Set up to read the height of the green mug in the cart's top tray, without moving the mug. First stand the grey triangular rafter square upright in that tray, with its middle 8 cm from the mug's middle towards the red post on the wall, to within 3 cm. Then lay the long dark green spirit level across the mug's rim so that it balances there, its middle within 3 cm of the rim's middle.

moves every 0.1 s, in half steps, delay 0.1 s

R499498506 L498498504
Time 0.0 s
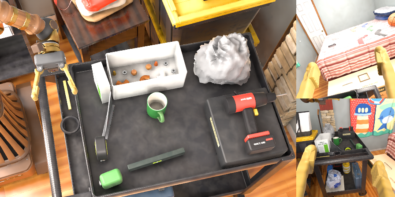C567 R326838349599506513511532406100e210789358 L444799371518508402402503482100e380741423

R496504503 L500502504
R496514503e525510481 L500514504e508524475
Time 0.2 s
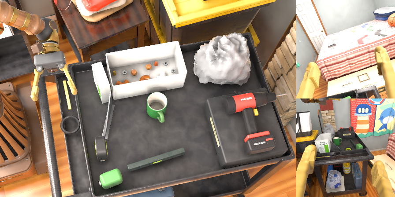C567 R326838349599506513511532406100e210789358 L444799371519508402402503482100e380741423

R496530503e525526481 L500530504e508542475
R499548502e525544481 L500548504e510558474
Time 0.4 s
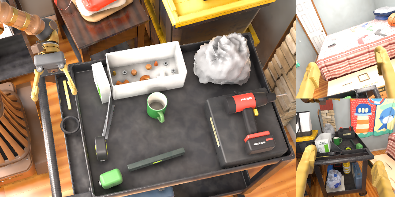C567 R325839349599506513510532406100e210789357 L444800371519508402402503482100e380742423

R498564504e526556475 L500562504e516568472
R498564504e525558476 L500564504e516568472
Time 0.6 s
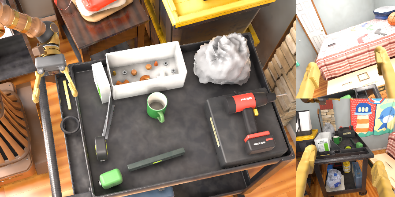C567 R326845349599506513510532406100e210795357 L444806371519508402402503482100e381747422

R496562503e524554478 L500562504e513568473
R496556503e525552481 L500556504e510566476
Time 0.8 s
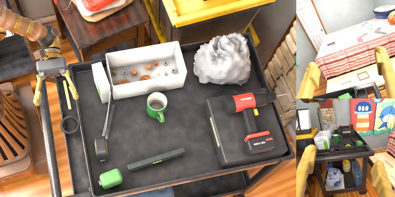C567 R326849349599506513510532406100e211798357 L444810371519508402402503482100e381750422

R496554503e524550483 L499554506e507566477
R498556504e525552481 L499554506e507566477
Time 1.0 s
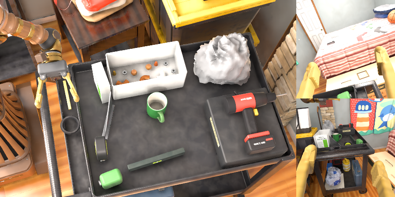C567 R325853349599506513510532406100e211802357 L444814371519508402402503482100e381754422

R499554502e524550483 L500552504e504566478
R498554504e524552483 L500554504e505566476
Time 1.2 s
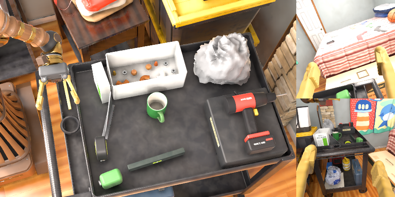C567 R325857349599506513510532406100e211806357 L444819371519508402402503482100e382758422

R498554504e522550482 L500554504e504566478
R498550504e520548485 L500550504e503566479
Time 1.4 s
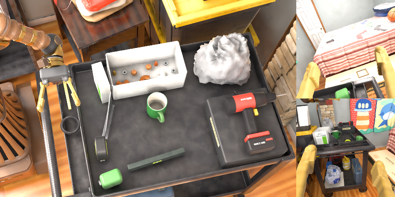C567 R326863349599506513510532406100e211813357 L444824371519508402402503482100e381765422

R498540504e520542490 L500540504e495562482
hold
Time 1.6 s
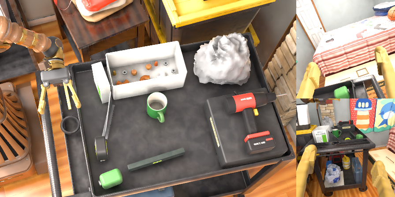C567 R326866349599506513510532406100e211815357 L444827371519508402402503482100e381767422

R496510503
hold
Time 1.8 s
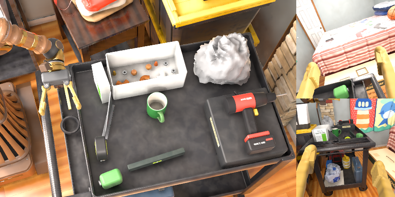C567 R326868349599506513510532406100e210819357 L444829371518508402402503482100e380771423

hold
hold
hold
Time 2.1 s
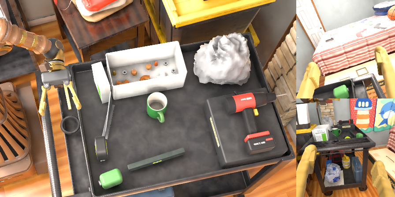C567 R325868349599506513510532406100e210819358 L444829371519508402402503482100e380771423

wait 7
L523516502506490501500e505526440
L548532501513478504500e505538418
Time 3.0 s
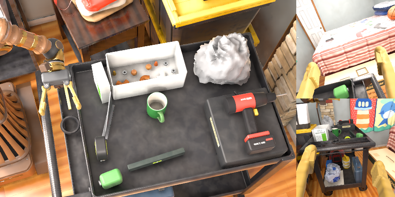C567 R325868349599506513510532406100e211819357 L444829371519508402402503482100e380771423

L576546499517466506500e508544406
L593548501519458507500
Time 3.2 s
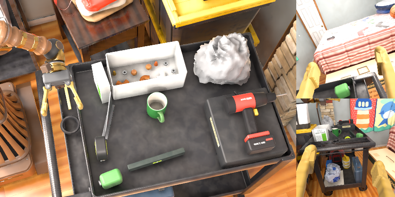C567 R325868349599506513510532406100e210819357 L447831371522510403403503478100e380773419

L599548506517454506500
L601546511516452508500e515536441
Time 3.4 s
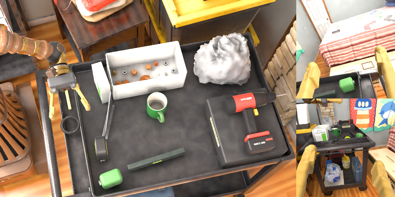C567 R325868349599507513510532406100e210819358 L454835370532516406405502468100e381776413

L599544517516450508500e516534445
L596542522514448509460e513536446
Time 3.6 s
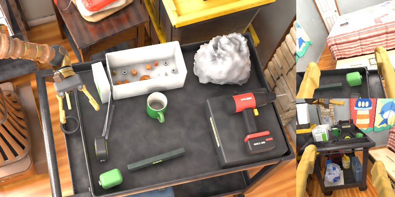C567 R325868349599507513510532406100e210819358 L462839370542521412410502457100e382778409

L593540528514448509460
L590540530511448510460
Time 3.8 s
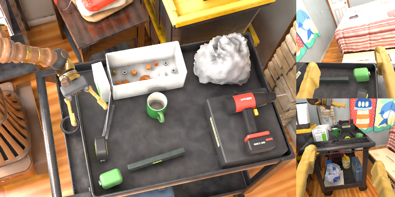C567 R325868349599507513510532406100e210819357 L469842371553525419416502446095e383779407

L584538534511448510461
L579538539508446511500
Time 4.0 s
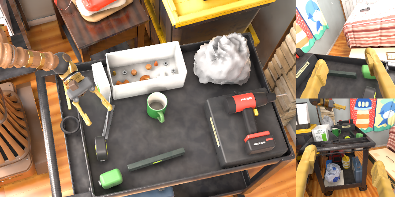C567 R325868349599506513510532406100e210819357 L478846374565530430426502433048e384783402

L573536542508446511500
L568536544506446510500
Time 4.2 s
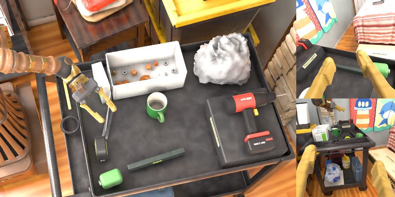C567 R325868349599507513510532406100e210819357 L484849376573534440436502423040e385785399

L561534548506448510500
L554534549505448512500
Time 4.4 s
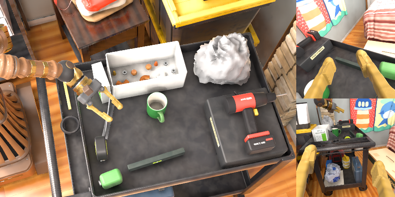C567 R325868349599507513510532406100e210819357 L488852379578536449444502417040e385787397

L549534550504448511500
L542532551504448511500
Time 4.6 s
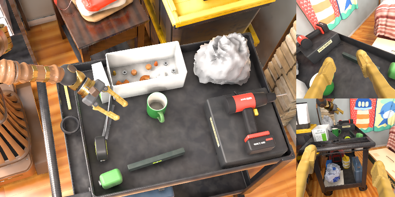C567 R325868349599507513510532406100e210819357 L493854382583539460456501410040e386789394

L535532552504448511500
L530532552504448511500
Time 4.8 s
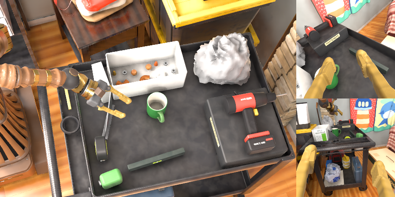C567 R325868349599507513510532406100e210819357 L497857386586542472469501405040e386792392

L524532552501448512500
L518532551499446511500
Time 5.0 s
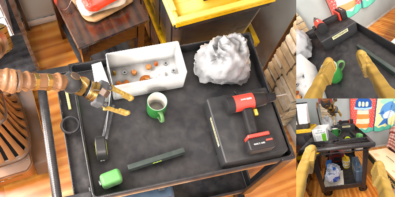C567 R325868349599507513510532406100e210819357 L499860389588545484482501402040e387794390

L512530548499446511500
L506530547499448511500
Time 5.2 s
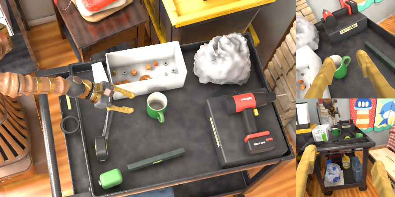C567 R325868349599507513510532406100e210819357 L501863394588548500500501400040e388798387

L500530545499448511500
L495530542497450510500
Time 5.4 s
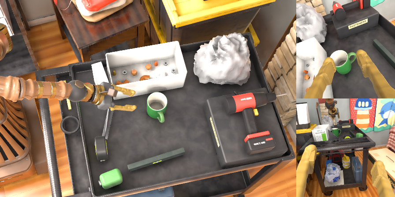C567 R325868349599507513510532406100e210819357 L502865397585551512514501401040e389800386

L490530539497448510500
L484528537496448509500
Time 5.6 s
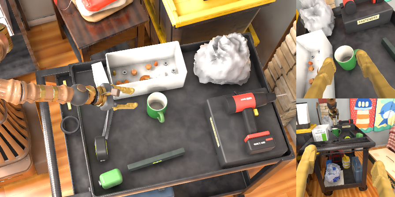C567 R325868349599507513510532406100e210819357 L502867400582553521524501403040e389801385

L480528532496448509500e518552471
L474528530496450509500
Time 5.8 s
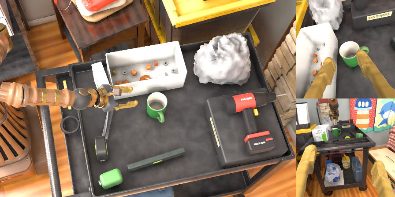C567 R325868349599507513510532406100e210819357 L501870402577555531537501407040e391803384

L473528524494450508500
L468528520494450508500
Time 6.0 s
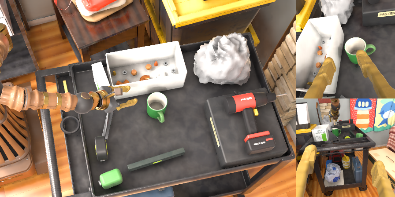C567 R325868349599507513510532406100e210819357 L499872405571557541549500413040e391806382

L465528516495448506500
L461528512495448506500
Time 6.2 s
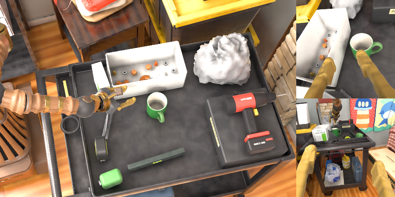C567 R325868349599506513510532406100e210819357 L496875407562560551563500423040e393809381

L459528507493448505500
L457528501493448505500
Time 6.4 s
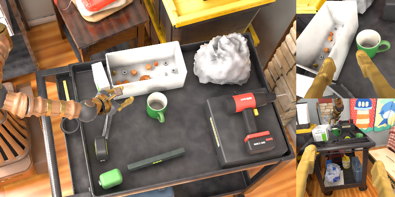C567 R325868349599506513510532406100e210819357 L494877407555561556571500430040e394810380

L455528496491448505500
L453526492491450505500
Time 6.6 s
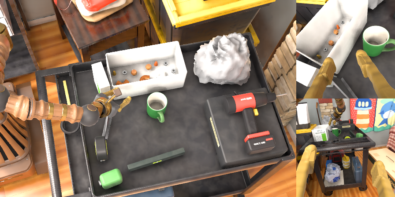C567 R325868349599506513510532406100e210819357 L490879407544563564582500443040e396814379

L452526485491450505500
L451526481491450505500
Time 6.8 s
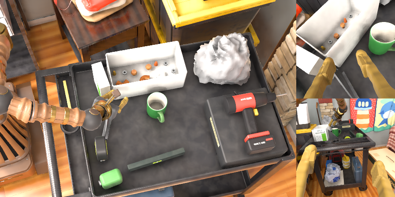C567 R325868349599507513510532406100e210819357 L487881406537565567588500452040e397814379

L455524478491452505500
L460522478492456503500
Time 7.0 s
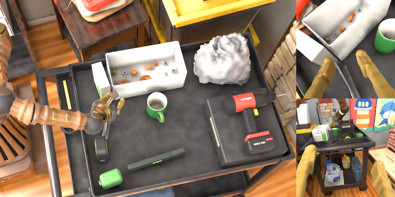C567 R325868349599506513510532406100e210819357 L484883405527567569593500464040e399816379

L471514486495470502500
L483508494
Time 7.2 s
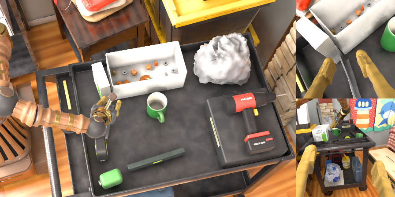C567 R325868349599507513510532406100e210819357 L481885403517569571597500476040e401818379

hold
hold
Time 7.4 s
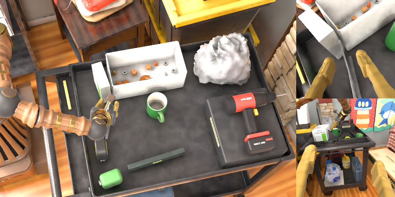C567 R325868349599506513510532406100e210819357 L479886402512569571599500483040e402819379

hold
hold
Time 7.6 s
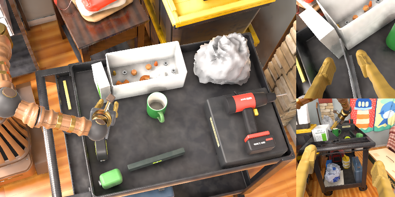C567 R325868349599506513510532406100e211819357 L479886402512569571599500483040e402819379

hold
hold
L497498505
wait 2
L497498505
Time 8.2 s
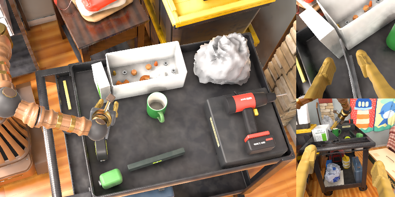C567 R325868349599506513510532406100e211819357 L478886402512569571599500483040e402818379

Le510528494
hold
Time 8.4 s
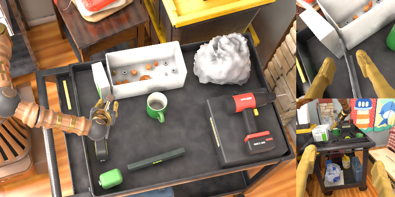C567 R325868349599506513510532406100e211819357 L478886402512569571599500483040e402818379

hold
L498520517
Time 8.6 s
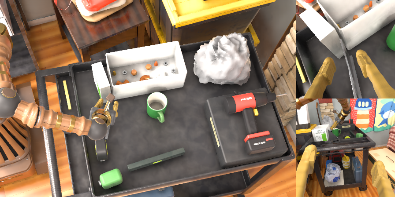C567 R325868349599506513510532406100e210819358 L478886402512569571599500483040e401819379

L499544529
L500566540
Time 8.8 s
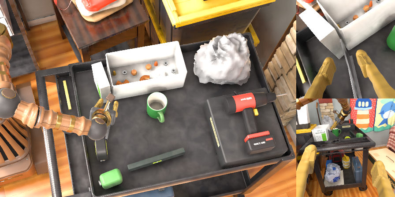C567 R325868349599506513510532406100e210819358 L478889404512569571599500483040e402820378

L503574544500500500484
L503566539
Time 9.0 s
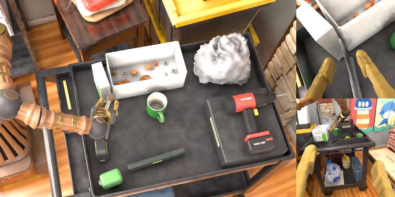C567 R325868349599507513510532406100e210819358 L479894407512569571599500483040e403822378

L502550532
L500530522
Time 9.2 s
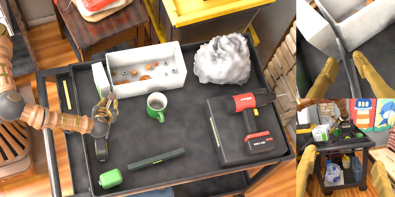C567 R325868349599507513510532406100e210819358 L479898409512569571599500484024e404824378

hold
L499504506
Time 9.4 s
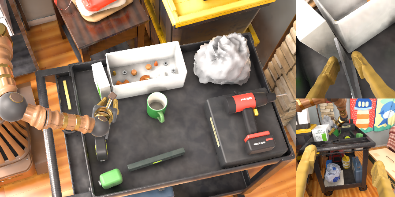C567 R325868349599506513510532406100e210819358 L479901410512569571599500483024e405825378

hold
hold
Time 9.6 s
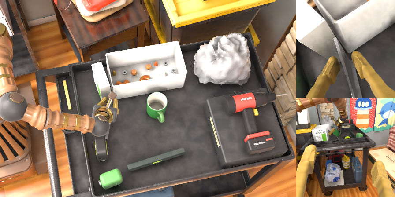C567 R325868349599506513510532406100e210819358 L479901410512569571599500483024e405825378

L498500504498500499476
hold
hold
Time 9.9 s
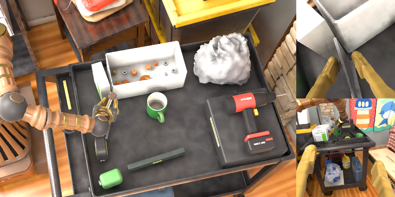C567 R325868349599506513510532406100e210819358 L479901410512569571599500483016e405825378

L498498504500500500500
hold
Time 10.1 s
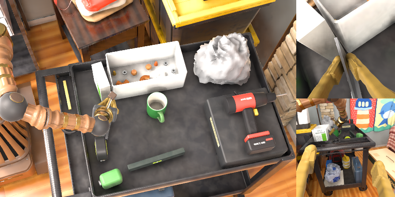C567 R325868349599506513510532406100e210819358 L479901410512570571599500483003e405825378

hold
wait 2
L501476503
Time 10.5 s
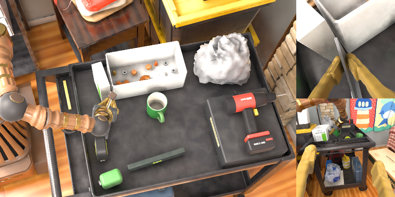C567 R325868349599506513510532406100e210819358 L479901410512570571599500483003e405825378

L501452503e498498499
L504416502500502500500e491476505
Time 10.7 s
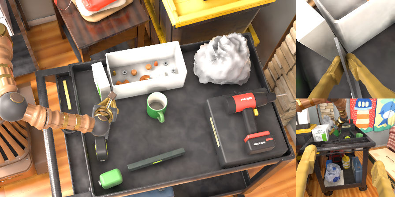C567 R326868349599507513510532406100e210819358 L479900411512569571599500483003e405824378

L507390504500506500500e488460510
L520372505500514500500e490452515
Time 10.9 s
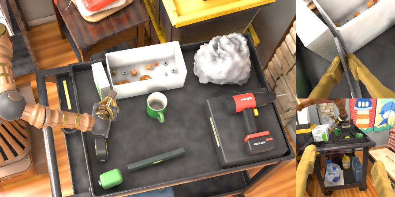C567 R326868349599506513510532406100e211819357 L479894410512569571599500483003e403820379

L535368506500522500500e495450520
L552384508500532500500e503458521
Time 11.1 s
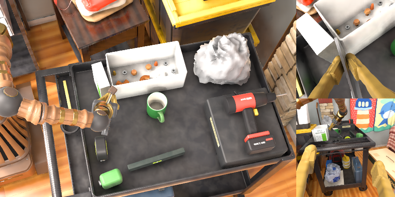C567 R325868349599506513510532406100e210819357 L480887410514570571598500481003e403817380

L565408507500540500500e510468520
L572440508500546500500
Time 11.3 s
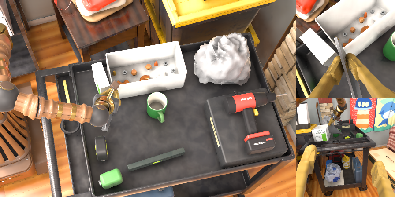C567 R325868349599506513510532406100e210819357 L484877411519570569596500474003e402812382

L576464508500550500500
L577480506501550498500
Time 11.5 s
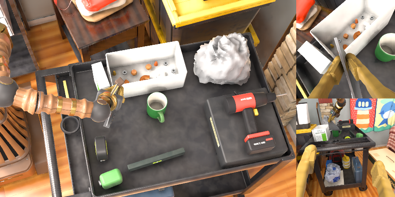C567 R325868349599506513510532406100e211819357 L489871411527570567593500463003e402808384

L578490505499550497500
L576496504498550499500
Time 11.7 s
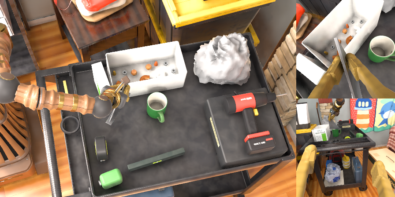C567 R325868349599506513510532406100e211819357 L496869411535570563587501450003e404806386

L576498504498552499500
L575500505498552499500
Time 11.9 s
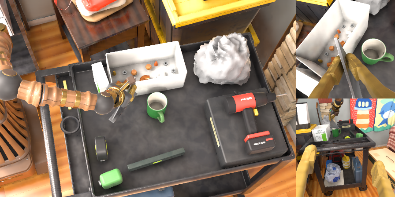C567 R325868349599506513510532406100e211819357 L502869411543569557580500440003e406804388

L575498505498552499500
L575500505500550500500
